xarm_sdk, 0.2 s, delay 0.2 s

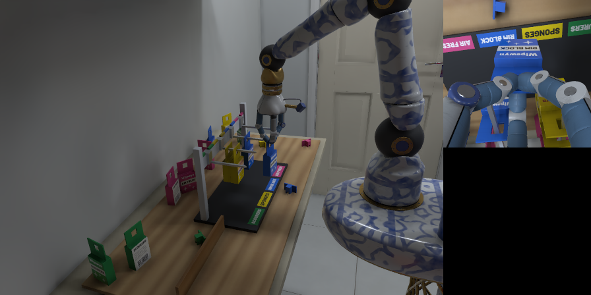R 409 -68 214, 2 1 -100, 61 79 3, 0, tips 0 -6 146, 6 4 146, -10 6 147. Base. Camera 147 926 673, 36 -83 -42, -93 -37 -7
arm.set_servo_cartesian([409.1, -68.3, 214.3, 178.6, 0.6, 142.6])
arm.set_gripper_position(3)
arm.move_thumb(0.0, -5.6, 146.5)
arm.move_index(6.3, 4.3, 145.9)
arm.move_middle(-9.6, 6.1, 146.7)
base.move(0.0, 0.0, 0.0)

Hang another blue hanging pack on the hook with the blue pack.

arm.set_servo_cartesian([416.2, -108.9, 212.2, 178.9, 1.9, 149.7])
arm.move_thumb(0.0, 3.3, 141.8)
arm.move_index(-3.4, -1.5, 139.4)
arm.move_middle(1.6, -0.9, 140.1)
base.move(0.1, 0.1, 0.0)
